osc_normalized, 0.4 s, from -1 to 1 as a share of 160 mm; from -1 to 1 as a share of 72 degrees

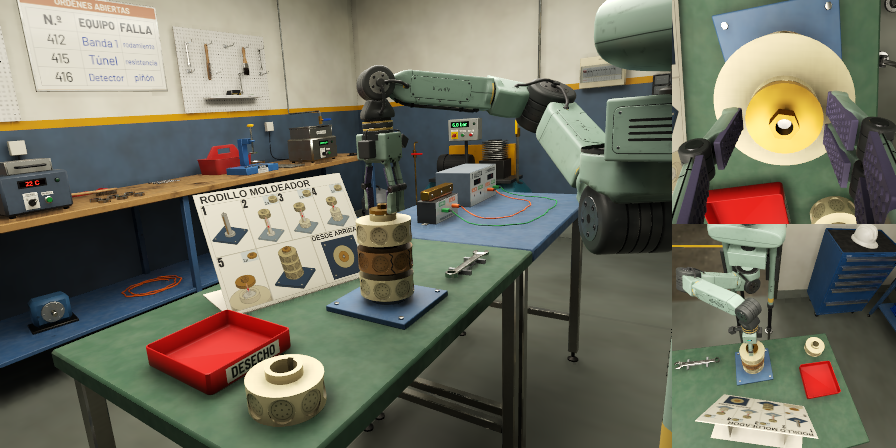R 672 75 1031, 0 0 -100, -100 -5 0, 62. Base. Camera -29 759 1213, 77 -60 -22, -63 -77 -8

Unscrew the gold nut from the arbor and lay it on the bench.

[0.003, 0.000, 0.003, -0.001, -0.001, 0.650, 0.17, 0.000, 0.000, 0.000]
